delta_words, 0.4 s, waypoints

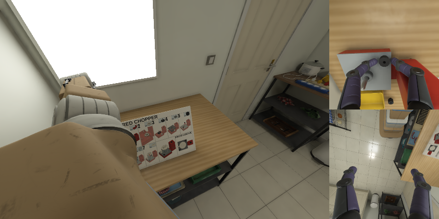R 411 163 9, 0 100 0, -54 0 84, 126, tips 0 -74 146, 0 74 147. L -414 663 530, 0 100 0, 94 0 33, 31, tips 0 24 146, 0 -24 147. Base. Head 57 40. Camera 722, 0 65 76, 100 0 0

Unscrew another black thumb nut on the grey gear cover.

R right 0 L right 0 close 23t500491498i500509498 B500500500
